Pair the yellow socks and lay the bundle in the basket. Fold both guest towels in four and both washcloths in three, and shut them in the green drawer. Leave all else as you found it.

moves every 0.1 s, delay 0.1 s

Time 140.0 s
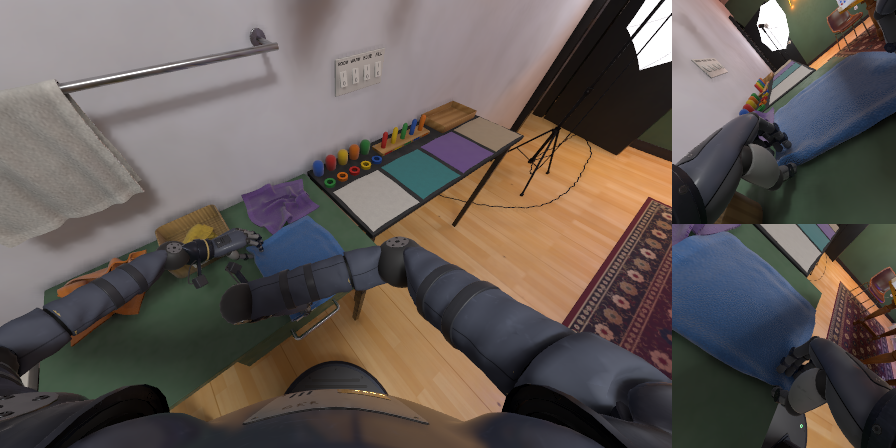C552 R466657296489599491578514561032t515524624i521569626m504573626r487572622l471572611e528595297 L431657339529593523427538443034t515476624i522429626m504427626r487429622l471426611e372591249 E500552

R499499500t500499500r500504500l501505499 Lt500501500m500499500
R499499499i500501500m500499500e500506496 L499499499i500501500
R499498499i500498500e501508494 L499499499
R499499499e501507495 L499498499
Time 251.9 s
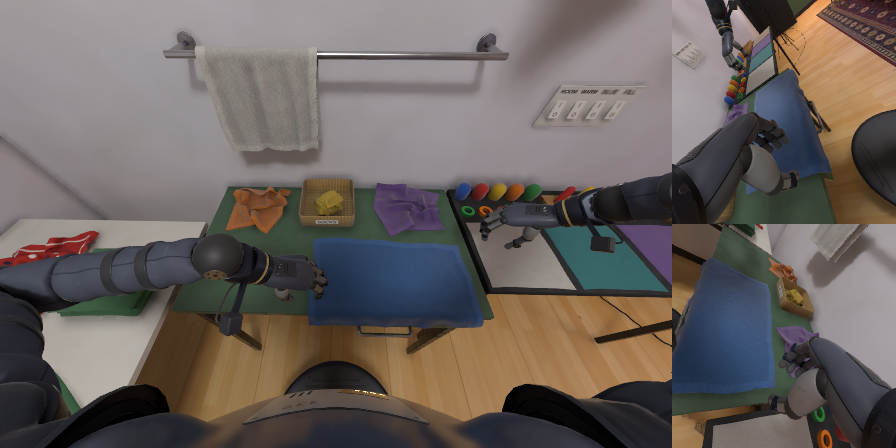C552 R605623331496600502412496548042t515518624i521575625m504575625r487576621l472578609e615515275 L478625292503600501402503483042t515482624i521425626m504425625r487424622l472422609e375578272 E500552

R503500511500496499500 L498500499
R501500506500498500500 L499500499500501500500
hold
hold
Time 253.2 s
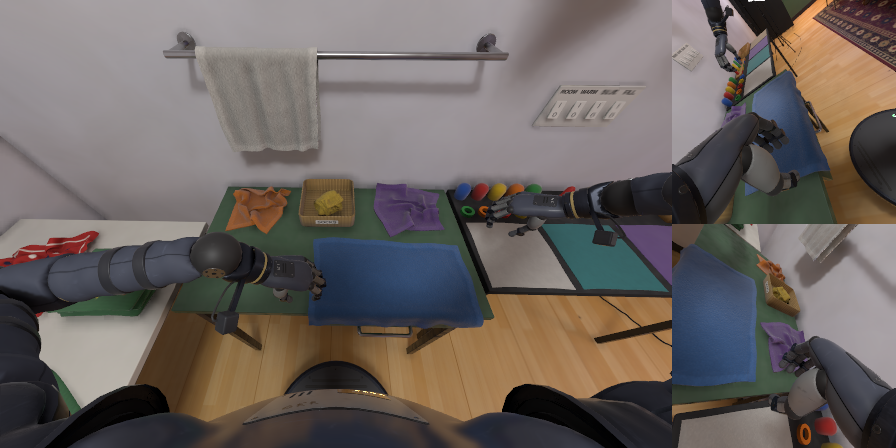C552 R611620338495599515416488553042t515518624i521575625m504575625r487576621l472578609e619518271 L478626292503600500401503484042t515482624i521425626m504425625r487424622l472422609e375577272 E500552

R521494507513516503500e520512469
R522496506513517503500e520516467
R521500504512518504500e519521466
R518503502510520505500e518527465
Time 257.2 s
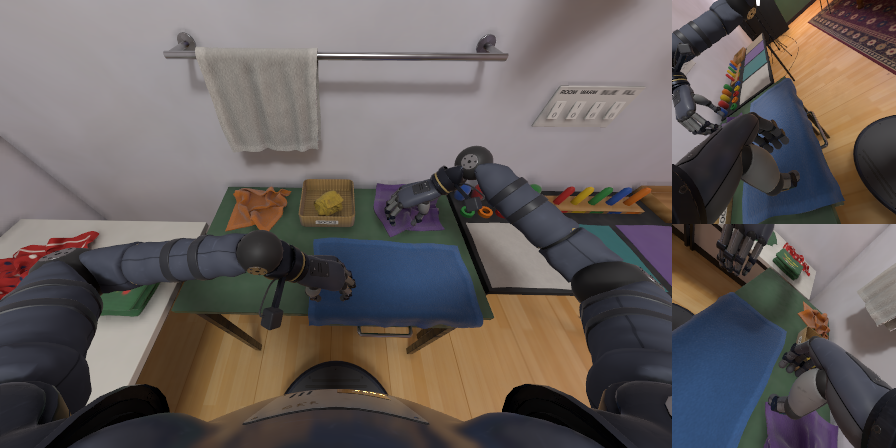C552 R545625346498600500400498504042t515518624i521575625m504575625r487576621l472578609e610587281 L496628293503600500401503489042t515482624i521425626m504425625r487424622l472422609e391587286 E500552

R498512501 L532510501500503500500
R498514500500499501500 L531511502501503499500
R498515500 L530513502500503499500
R497516500e499503500 L529514501500503500500
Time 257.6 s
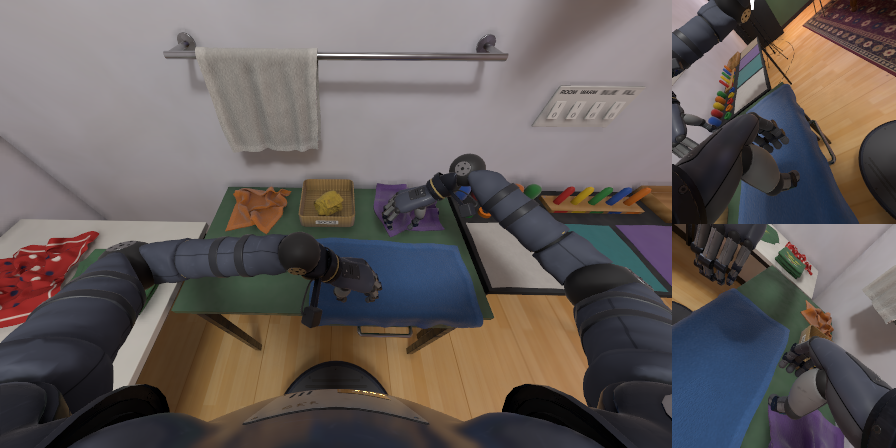C552 R544631346497600500400497503042t515518624i521575625m504575625r487576621l472578609e608590281 L511632294503600500400503494042t515482624i521425626m504425625r487424622l472422609e406593293 E500552

R497516500 L528514501500503500500
R498517500500499500500 L526514501500503499500e525505506
R497518500 L524515501501503499500e523505504
R497519499 L523516501501502500500
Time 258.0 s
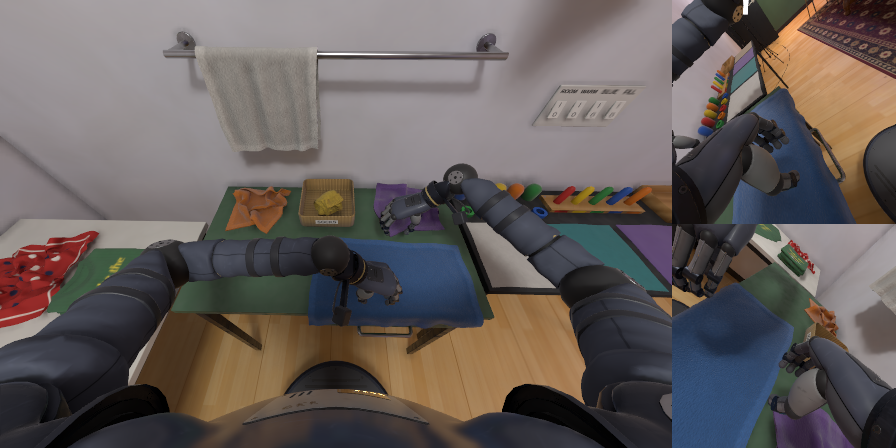C552 R543638346497600500400497502042t515518624i521575625m504575625r487576621l472578609e607591281 L523638294503600499400503499042t515482624i521425626m504425625r487424622l472422609e418596296 E500552

R497520500 L523518500500502500500
R497522500 L521521500
R497524500 L519524501
R497523500 L515523501
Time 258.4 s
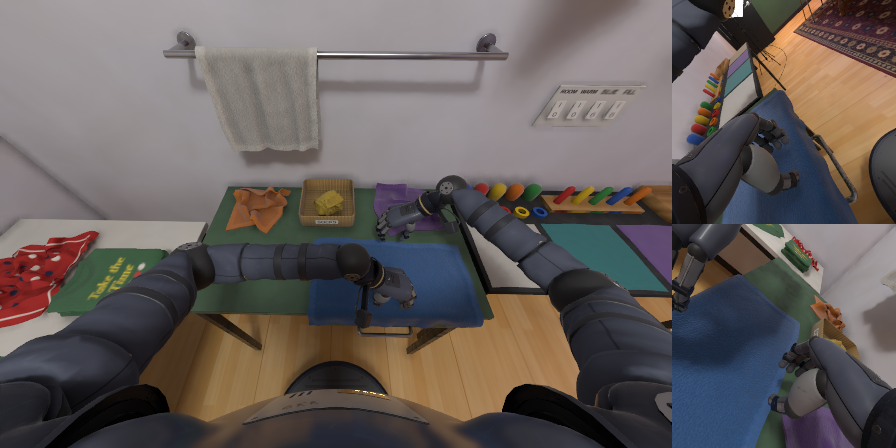C552 R542647346497600500400497502042t515518624i521575625m504575625r487576621l472578609e604595280 L534647295503600500400503502042t515482624i521425626m504425625r487424622l472422609e428600296 E500552

R497519500 L511519500
R498513499 L507514500
R499508500 L504508499
L502503500
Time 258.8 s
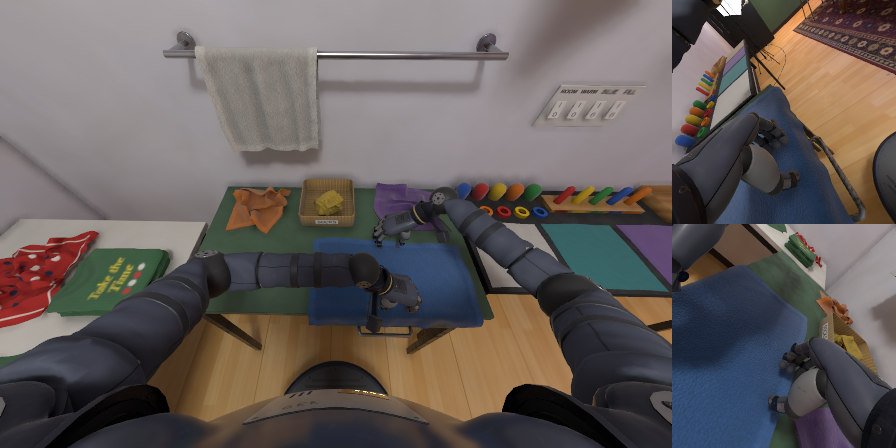C552 R541655346497600499400497502042t515518624i521575625m504575625r487576621l472578609e602598280 L539655295503600500400503502042t515482624i521425626m504425625r487424622l472422609e434604294 E500552

R500501500 L500501500
hold
hold
R500502500 L500502500
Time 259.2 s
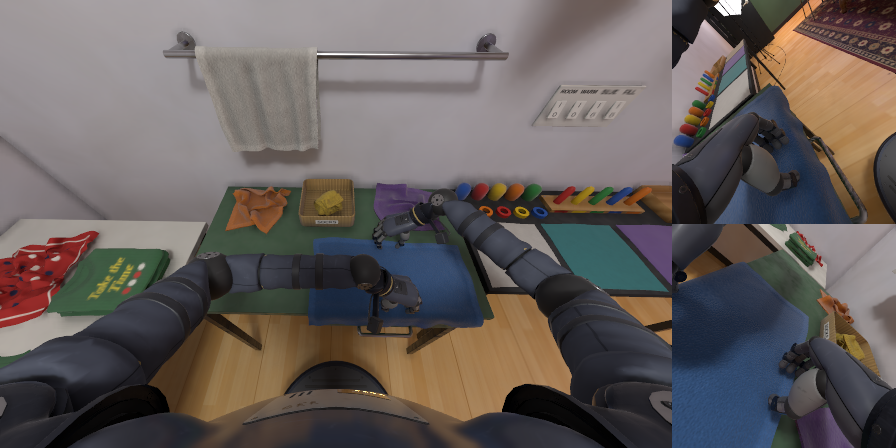C552 R541656346497600500400497502042t515518624i521575625m504575625r487576621l472578609e601598280 L539656295503600500400503502042t515482624i521425626m504425625r487424622l472422609e435604294 E500552

R500504500 L500504500
R500506500 L500506500
R499506499 L500506500
R499505499 L500505500
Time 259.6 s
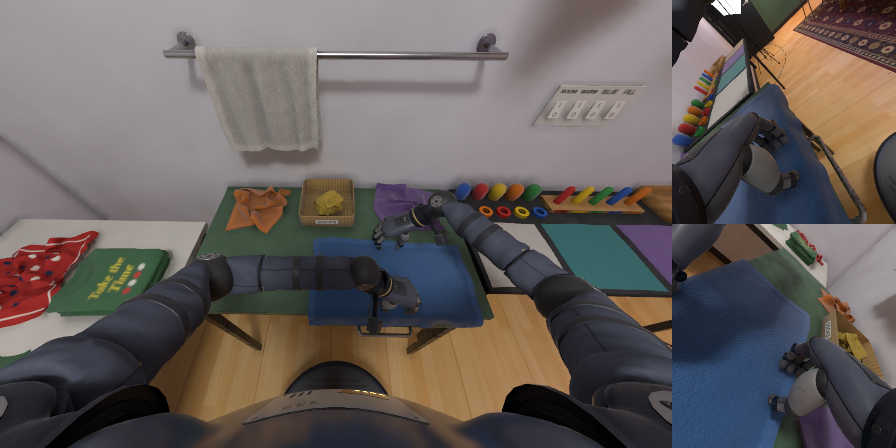C552 R541658346497600500400497502042t515518624i521575625m504575625r487576621l472578609e601599280 L539659295503600500400503501042t515482624i521425626m504425625r487424622l472422609e435605294 E500552

R500505500 L500504500
L500504500
hold
hold
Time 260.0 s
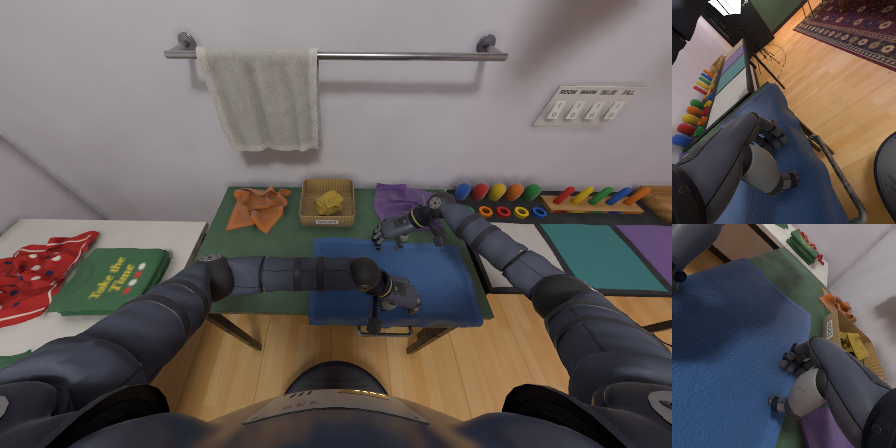C552 R541659347497600500400497502042t515518624i521575625m504575625r487576621l472578609e600600280 L540659295503600500400503502043t515482624i521425626m504425625r487424622l472422609e435605294 E500552

Rt500501500l500498500 Li500501500m500501500r500501500l500502500
Rt500505500i500496500m500495500r500495500l500494500 Lt500495500i500505500m500505500r500505500l500506500
L499503500
Ri500496500m500495500r500495500l500494500 Li500506500m500505500r500505500l500506500
Rt500505500i500496500m500495500r500495500l501495500 Lt501495500i500506500m500505500r500505500l500505500
Rt500505500i500496500m500495500l501495500 Li500506500m500505500r500505500l500505500
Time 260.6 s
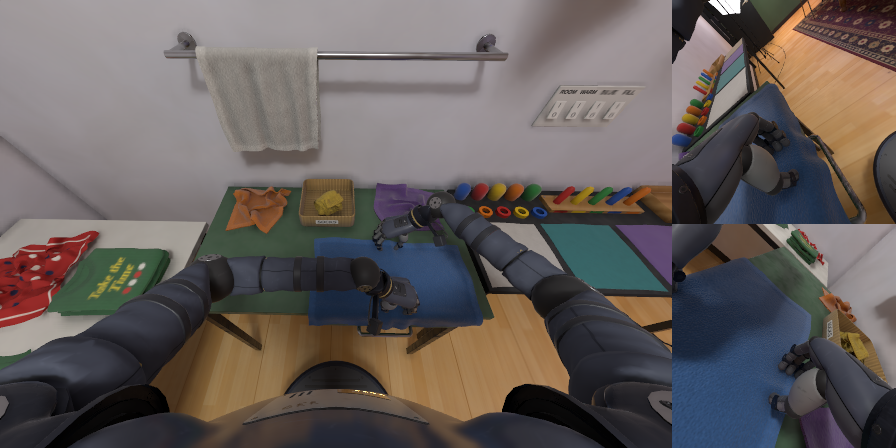C552 R541659347498600500400498502036t515520624i521571625m504571625r487571621l472572609e600600280 L540659295503600500400503502036t514480624i521430626m504430625r488429622l472429609e435605294 E500552

Rt500505500i500496500m500495500r500496500l500495500 Lt501495500i500506500m500505500r500505500l501505500
Rt500506500i500496500m500495500r500496500l500495500 Lt501495500i500506500m500505500r500505500l501505500
Rt500506500i500496500m500495500r500496500l500495500 Lt501494500i500506500m500505500r500505500l500505500
Rt500507500i500496500m500495500r500495500l500495500 Lt500494500i500507500m500505500r500505500l500505500
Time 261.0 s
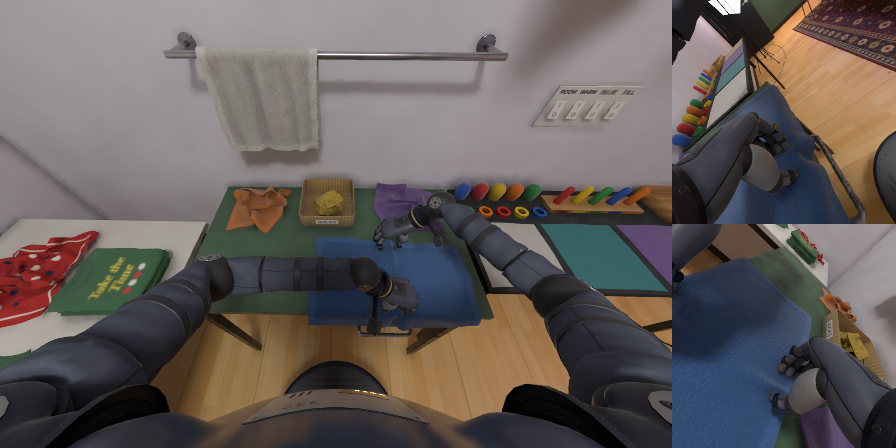C552 R541659347497600500400497502027t515524625i521566625m504565626r487565621l472564609e600600280 L540659295503600500400503502026t515478625i521437626m504436625r488436622l473436609e435605294 E500552

Rt500507499i500496500m500494499r500495500l500495500 Lt500493500i500507500m500505500r500505500l500505500
Rt500507499i500495500m500494499r500495500l500495500 Lt500493500i500508499m500505500r500505500l500505500
Rt500506500i500495500m500494500r500495500l500495500 Lt501492500i500508499m500505500r500505500l500505500
Rt500505500i500495500m500495500r500495500l500495500 Lt501492499i500507499m500505500r500505500l500505500
